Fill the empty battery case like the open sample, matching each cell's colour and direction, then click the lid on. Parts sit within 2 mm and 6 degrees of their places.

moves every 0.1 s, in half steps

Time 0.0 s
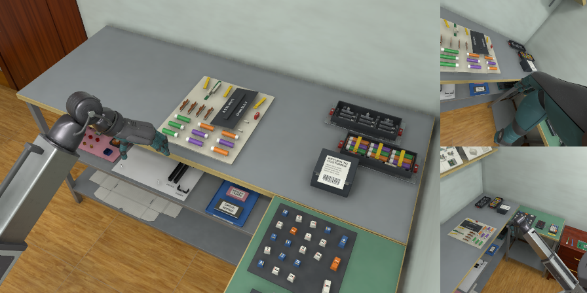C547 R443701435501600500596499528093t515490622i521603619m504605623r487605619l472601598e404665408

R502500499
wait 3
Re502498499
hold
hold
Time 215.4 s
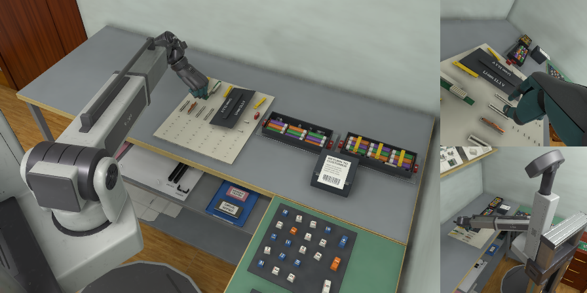C547 R473736535500600503589501454000t521536623i521563623m506536587r491531579l482532570e442682519

R446518502499500499500
R465514500
R484508499
hold
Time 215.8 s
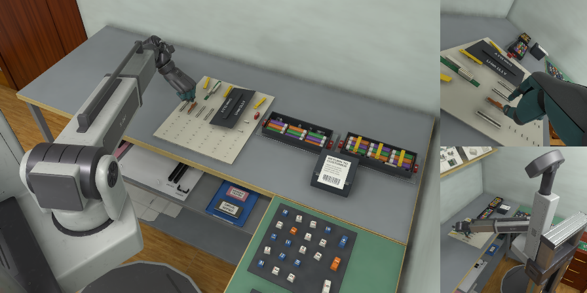C547 R464739535501600502589500454000t521536623i521563623m506536587r491531579l482532570e434685519

hold
Rt500505499
R501500499
hold
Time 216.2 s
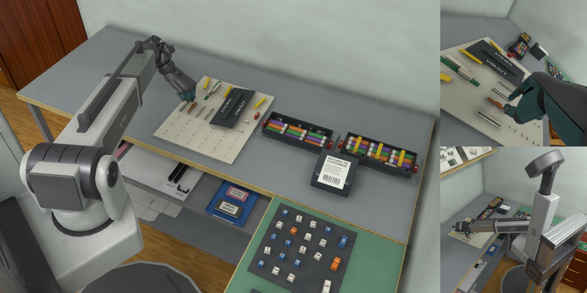C547 R464739535501600502589500454000t521538622i521563623m506536587r491531579l482532570e435685519

hold
hold
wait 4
R507508504
R509518508499500501500
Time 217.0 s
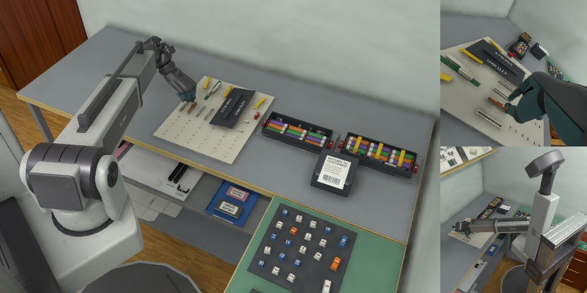C547 R464740535501600502589500454000t521541622i521563623m506536587r491531579l482532570e435686519

R512526511
R510528509499500501500
R507526507
R506520503
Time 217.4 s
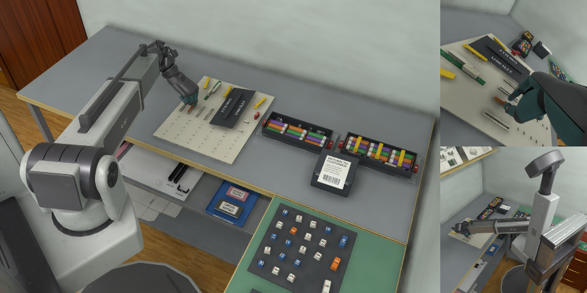C547 R466746537500600501589500454000t521541622i521563623m506536587r491531579l482532570e436690522

R506514500
R506508497
hold
hold
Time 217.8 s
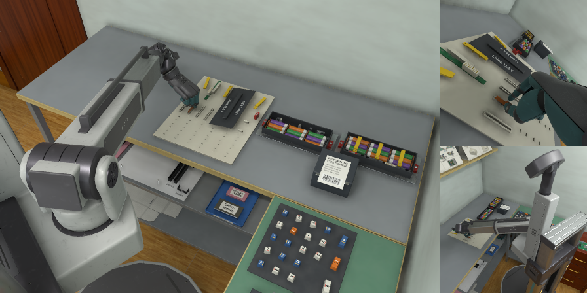C547 R466748537500600501589500454000t521541622i521563623m506536587r491531579l482532570e437692522

hold
Ri500491498
R503500500i500492498
hold
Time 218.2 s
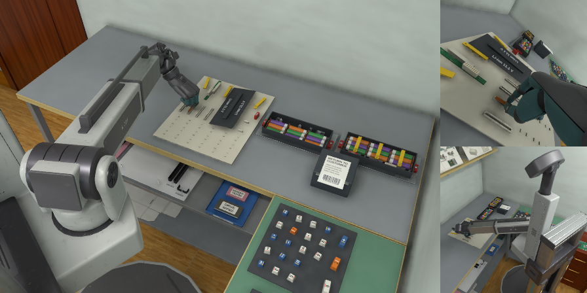C547 R466748537500600501589500454000t521541622i522556621m506536587r491531579l482532570e437692522

Ri500497499
Ri499493498
Rt500502499i499491497
hold
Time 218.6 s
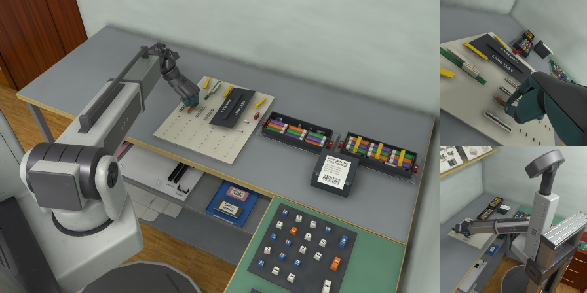C547 R466748537500600501589500454000t521539622i521552620m506536587r491531579l482532570e437692522

Rt501505498
Rt502507498
Rt502509497
hold
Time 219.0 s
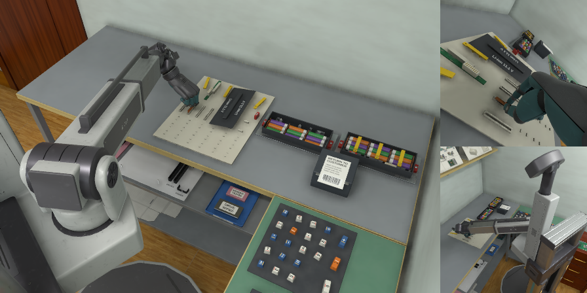C547 R466748537500600501589500454000t521540622i521553620m506536587r491531579l482532570e437692522

hold
R503494500
R503488500
R504474498
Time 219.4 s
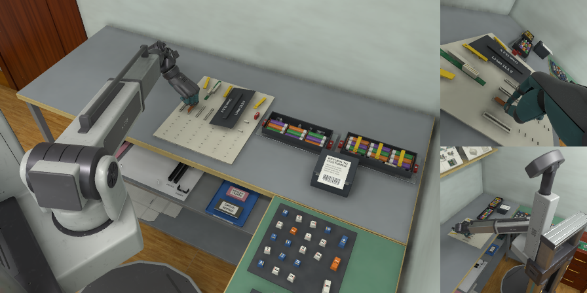C547 R467746537500600501589500454000t521540622i521553620m506536587r491531579l482532570e437691522

R513460498499500501500
R541452500
R574454499497500503500
R605464495496500504500
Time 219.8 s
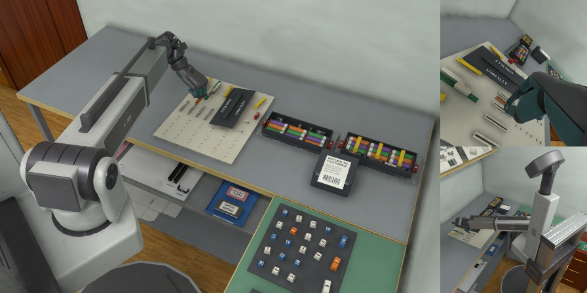C547 R477737537498600499589501454000t521540622i521553620m506536587r491531579l482532570e444683522

R624474491495500506500
R632486485493500505500
R633494478494500503500
R630500473496500504500
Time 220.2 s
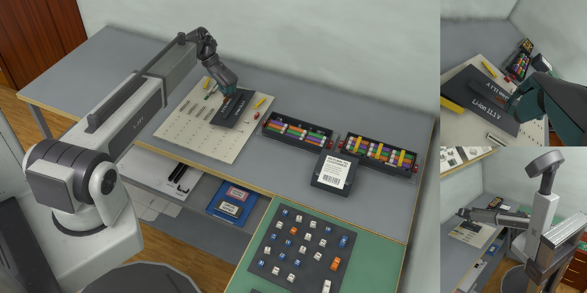C547 R500734534495600495589502454000t521540622i521553620m506536587r491531579l482532570e469680522

R630500467496500504500
R627500462496500504500
R627500456494500503500
R625502449494502503500
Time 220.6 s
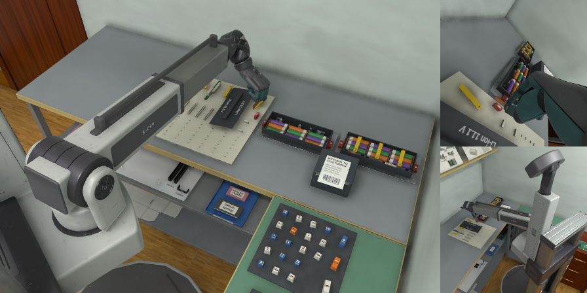C547 R531734524490599491588504453000t521540622i521553620m506536587r491531579l482532570e494680518

R622502446496502502500
R619500441497500503500
R616500435496500504500
R614500431494500503500
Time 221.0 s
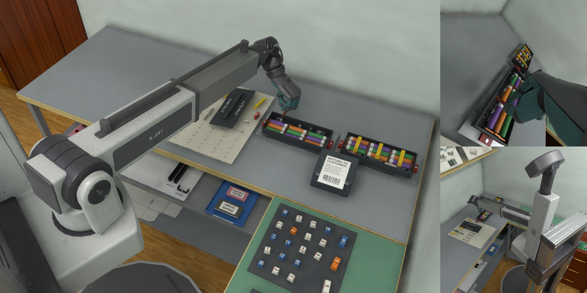C547 R555734511487598488588506453000t521540622i521553620m506536587r491531579l482532570e517680509

R610502427494500503500
R605504423494500503500
R600506423496500504500
R586510430497500503500
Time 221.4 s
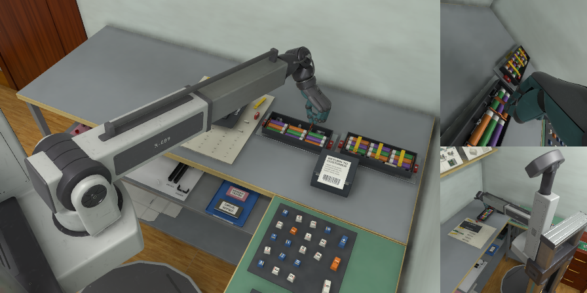C547 R575735498484598485588507452000t521540622i521553620m506536587r491531579l482532570e539681498

R572512439497500500500
R550510457497500500500
R531506472
R515502484
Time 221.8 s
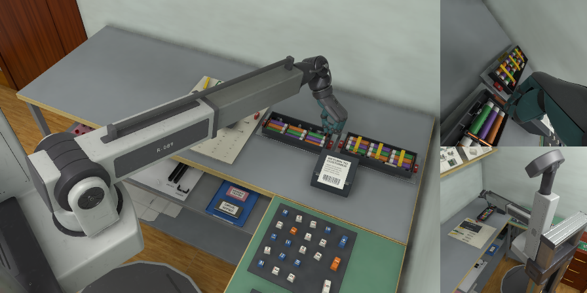C547 R586737488483597484588507452000t521540622i521553620m506536587r491531579l482532570e549683490

hold
hold
hold
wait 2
R499500501
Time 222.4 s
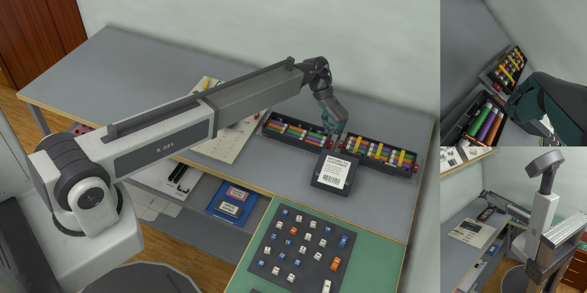C547 R587737487483597484588507452000t521540622i521553620m506536587r491531579l482532570e550683490

hold
hold
hold
R503510497502500504500
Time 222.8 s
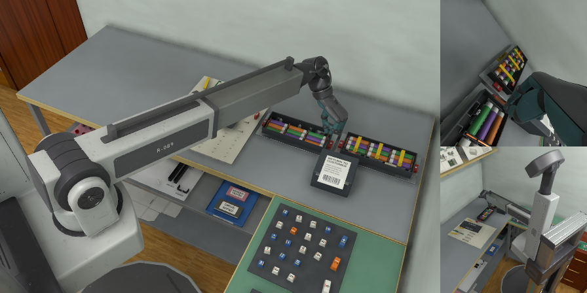C547 R586737487483597484588507452000t521540622i521553620m506536587r491531579l482532570e549683490

R503520497500498508500
R503526497502498510500
R503526497502498510500
R503520497
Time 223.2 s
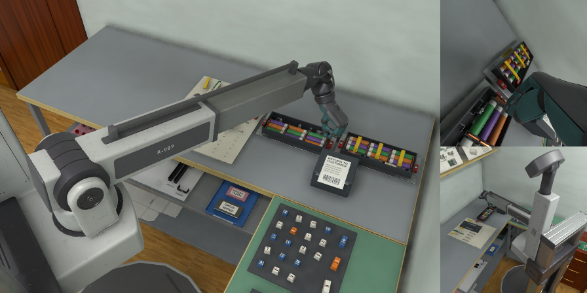C547 R586742487477596484587513453000t521540622i521553620m506536587r491531579l482532570e552686489

R503514500
R501508501
R502504504
hold
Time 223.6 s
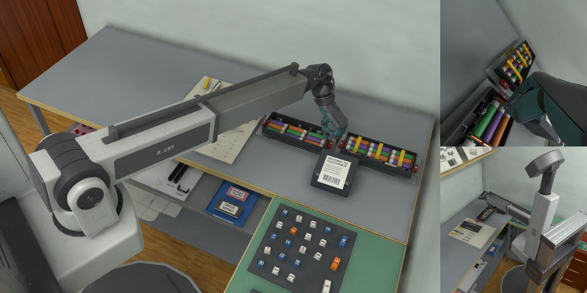C547 R587744487477596484587514454000t521540622i521553620m506536587r491531579l482532570e553688489

hold
R501500499
hold
hold
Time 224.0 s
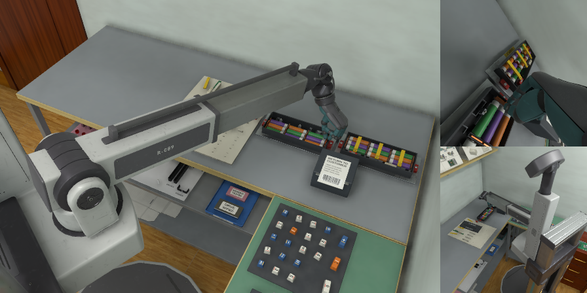C547 R587744487477596484587514453000t521540622i521553620m506536587r491531579l482532570e553688489

hold
Rt502492501i500507502
Rt502488501i499508502
Rt503487501
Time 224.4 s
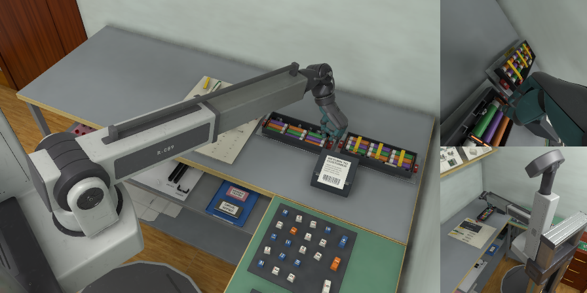C547 R587744487477596484587514453001t523532623i521559622m506536587r491531579l482532570e553688489

Rt500497500i500505501
Rt498505500
Rt497507499
Rt498505499
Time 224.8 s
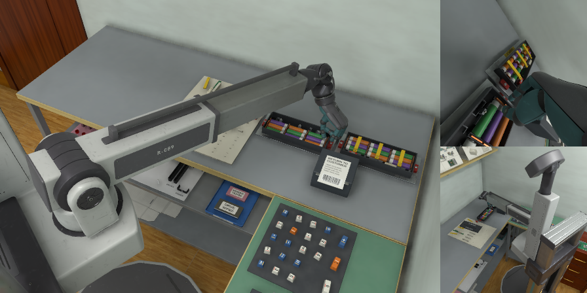C547 R587744487477596484587514453000t521534622i521563623m506536587r491531579l482532570e553688489

Rt499503500
hold
hold
hold
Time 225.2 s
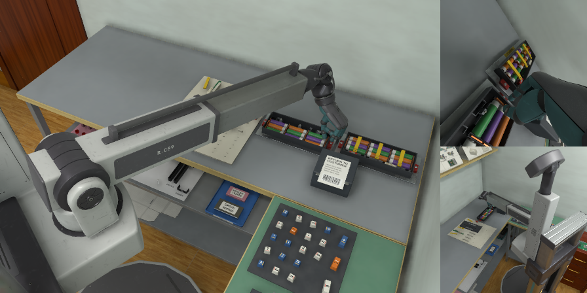C547 R587744487477596484587514453000t521536623i521563623m506536587r491531579l482532570e553688489

hold
R500492500
R499480499
R494470495
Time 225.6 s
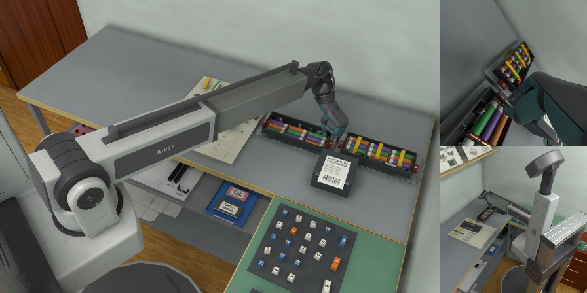C547 R586741487477596484587514453000t521536623i521563623m506536587r491531579l482532570e553686489

R487466491
R487470491
R490476493
R496488496
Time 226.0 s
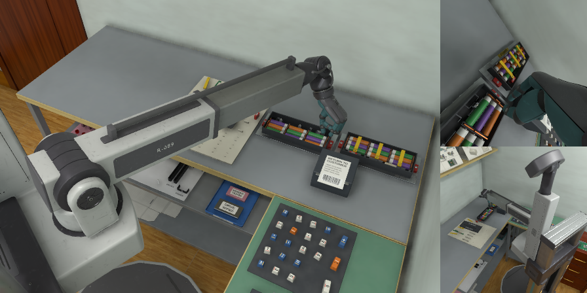C547 R584735486477596484588514454000t521536623i521563623m506536587r491531579l482532570e550681488

hold
hold
R493500510500494500500t494497499i497499499
R486498525501488499500t494493499i495502500
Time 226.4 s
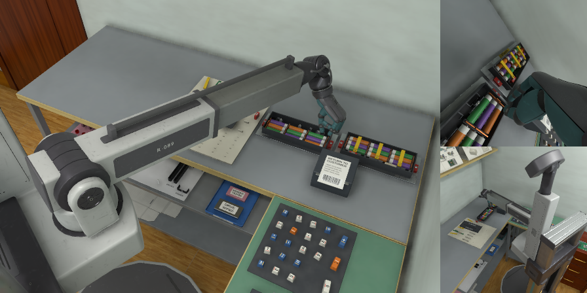C547 R583735487477596484589513456000t518535622i519562622m506536587r491531579l482532570e549680488

R474494544503478497500t495490499i495506500
R463494558504470496500t498489500i497510501
R450494576505462494500t500489500i499511500
R438496589508456494500t500489500i500511500
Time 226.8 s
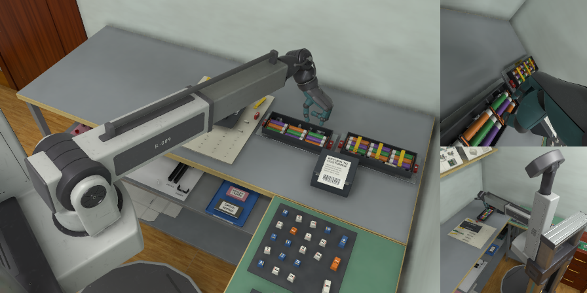C547 R576734498484597482596511474015t515524622i515572623m506536587r491531579l482532570e538679494

R428498594508454494500t500489500i500511500
R421500593510452495500
R415500590508452497500
R413498586508454497500i500501500
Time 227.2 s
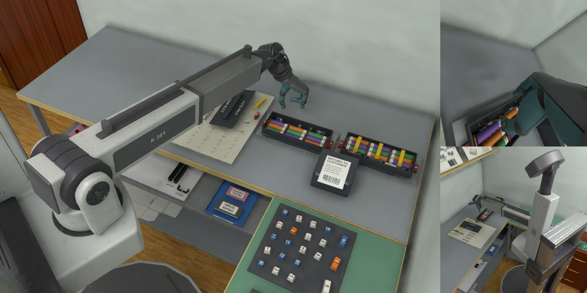C547 R557734520495598483599508513031t515513622i515582623m506536587r491531579l482532570e520679501

R409500582510454498500
R406500577511456499500
R403500571510458501500
R400498568510456501500
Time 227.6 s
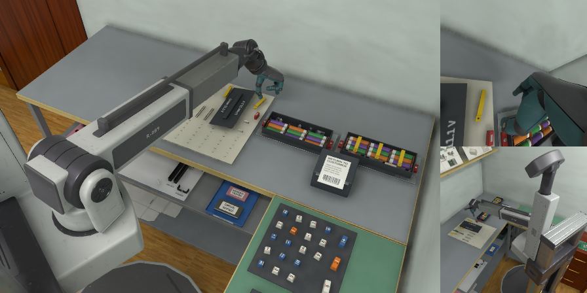C547 R537734537501599488590505544031t515513622i515582623m506536587r491531579l482532570e502680506

R397500563510458501500
R392500559509458502500
R392502553509458502500
R392504547509460502500
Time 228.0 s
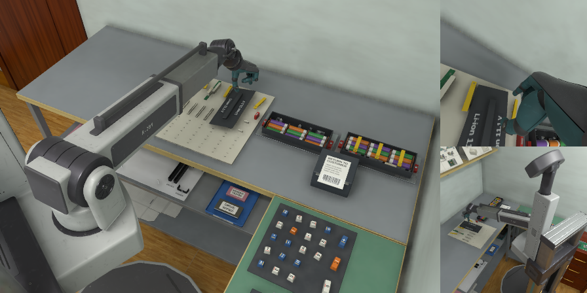C547 R514734549503600495572502569031t515513622i515582623m506536587r491531579l482532570e486680508

R391512539509462505500
R393518535509462505500
R409522525507468504500
R426522519504474504500
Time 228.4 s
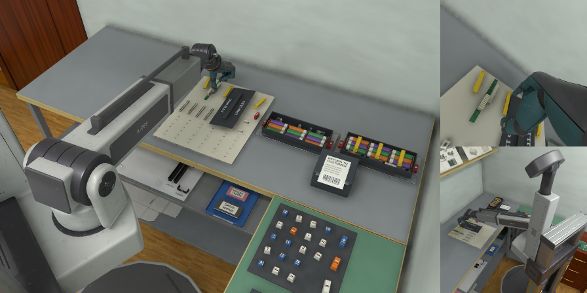C547 R493738556502600500553499585031t515513622i515582623m506536587r491531579l482532570e472684508

R448518512503482503500
R465514506503488503500
hold
R499502499
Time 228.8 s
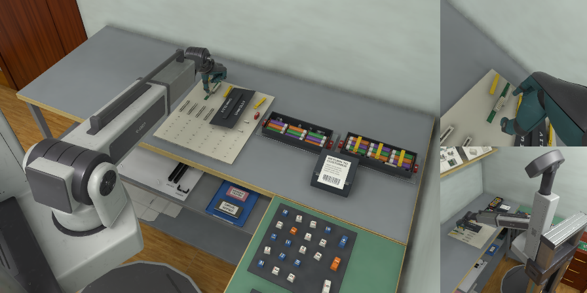C547 R486741558501600501546498589031t515513622i515582623m506536587r491531579l482532570e468686508

hold
hold
R503498500
hold
R503498500
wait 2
R499508504t500501500i500501500
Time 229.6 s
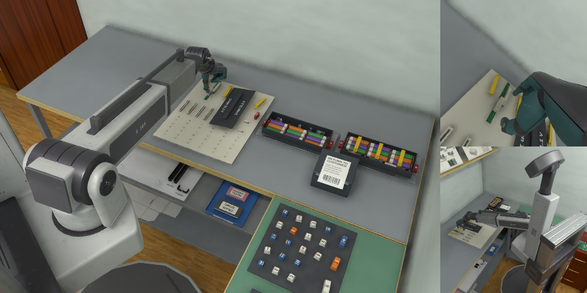C547 R487740558501600501546498589031t515513622i515582623m506536587r491531579l482532570e468686508

R495520509499498501500t500505500i500498500
R494528513
R494532513i500497500
R495530509i499497500
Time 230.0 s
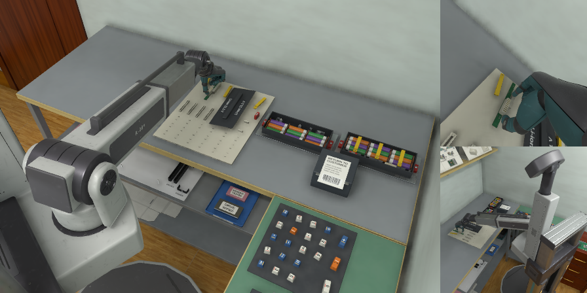C547 R485747561500600501546499589025t515517622i515580623m506536587r491531579l482532570e467691511

R497524503i499497500
hold
Rt500501500
Rt500502500i501499500
Rt500502500
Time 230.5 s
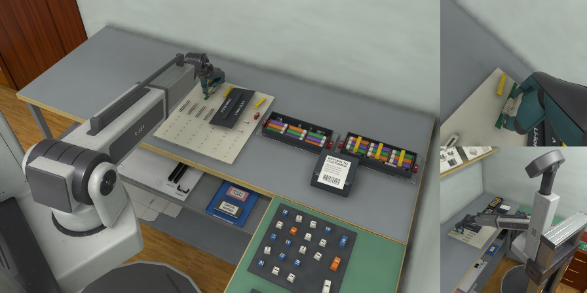C547 R484748561501600502545498589023t515519622i514579623m506536587r491531579l482532570e467693511

Rt500504500
Ri500498500
R501508499t500504500i500496500
Rt500503500
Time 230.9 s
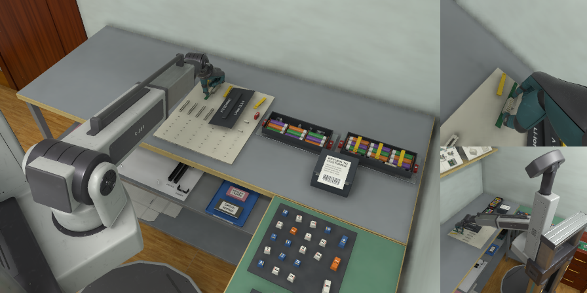C547 R484748561501600502545498589019t515523622i514578623m506536587r491531579l482532570e466693511

Rt500503500i501497500
Rt500504500
hold
Rt500504500i501495500
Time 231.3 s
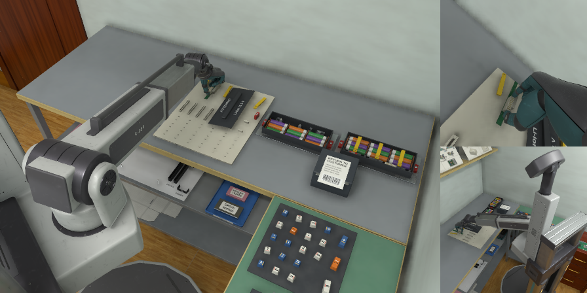C547 R484748561501600502545498589016t515526622i514578623m506536587r491531579l482532570e466693511

Rt500504500
Rt500504500
Rt500504500
Rt500502499i501496500r500500499
Rt500506498i501491500m500498496r500499496l501499497
Rl502499496
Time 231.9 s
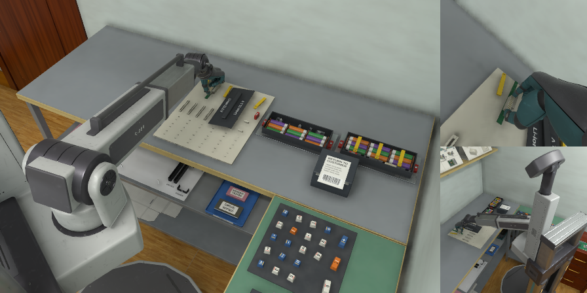C547 R484748561501600502546498589012t515530622i514578623m506536587r491531578l482532570e466693511

Rm500498496r500499496
Rm500498496r500499496l502499496
Rm500498496r500499496l501499496
Rm500499496r500499496l501499496
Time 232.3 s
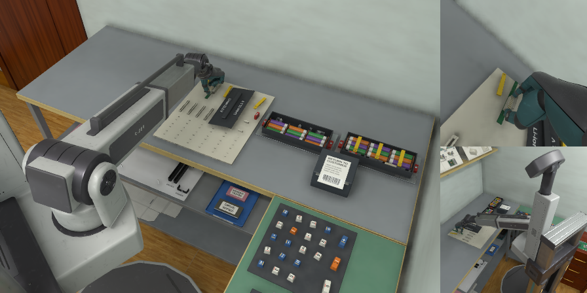C547 R484748561501600502545498589010t515531622i514578623m507533579r491529572l483530562e466693511

Rm500499496r500499496
R503506497m500499496r500499496l501500498
R503502497
R503496497m500500497r500500496l500501499
R506480497496502502500
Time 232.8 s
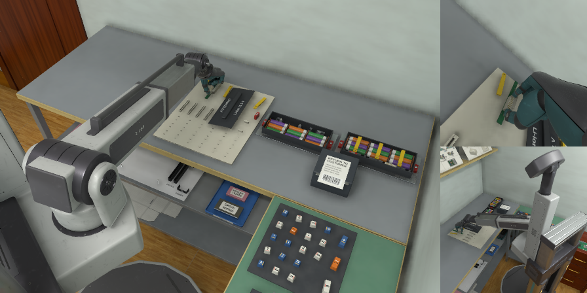C547 R484748561501600501545499589009t515530622i515577623m507532575r492529569l484530560e467693511

R513462498499506501500
R539450493500518500500t501504499i501495500r500501498
R569450484500534500500t500506499i500494499m500501501r500501499l501500502
R599456474500548500500m500501503r500501500l500500503
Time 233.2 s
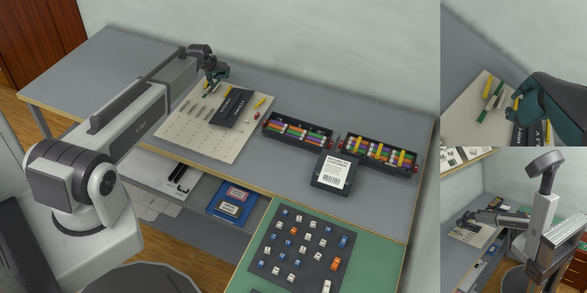C547 R490740560500600501553499585003t515534621i515571623m507532574r492529567l483531559e470685511

R612468467500556500500t500497501i500498500m500504513r499502510l499502511
R577480475500538500500t500498501l499502511
R531494490500516500500t500501501i500499500
Ri500496500
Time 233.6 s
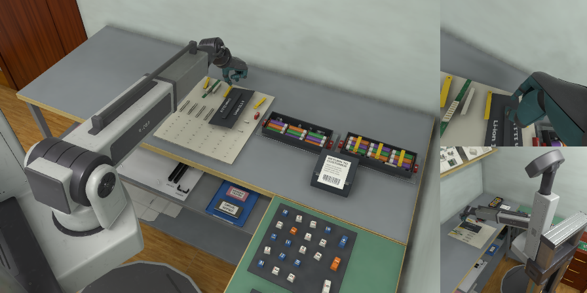C547 R507734555499600501576500565003t515535622i515569623m507536586r491532578l482532570e478681511

Rt500503500
R501500499500500500500t500504500i500497500
Ri501497499
Rt500503500i501496499
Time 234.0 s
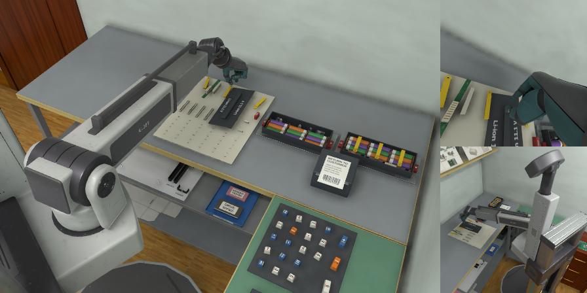C547 R507734555500600501577500564000t515538622i515565623m507537587r491532578l482532570e478681511

Rt500504500i500499500
Ri499503501
Rt499504500i499502501
Ri500498500
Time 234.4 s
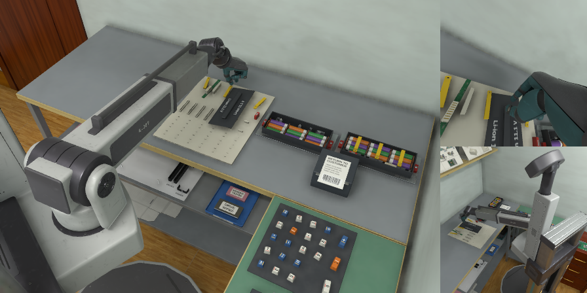C547 R507734555500600501577500564000t516540623i515565623m507537587r491532578l482532570e478681511

Ri501496499
Ri501495499
hold
Ri499504501
hold
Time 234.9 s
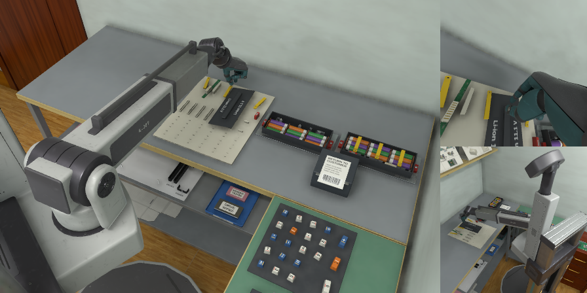C547 R507734555500600501577500564000t515540623i516562622m507538588r491532578l482532570e478681511

Ri500503501
Ri501497500
Ri501496499
Ri500495499
R500500500t500496499i500499500
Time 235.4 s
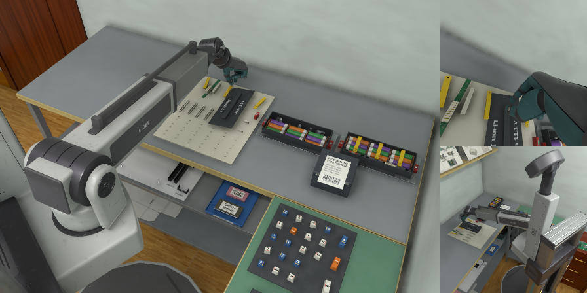C547 R507734555500600501577500564000t515540623i516559622m507538588r491532578l482532570e478681511

R487500505500494500500t499492499i499503501
R469500510500486500500t500489499i499507501
R445500515500476500500t500488499i499510501
R429504519500470500500t500488500i499511501
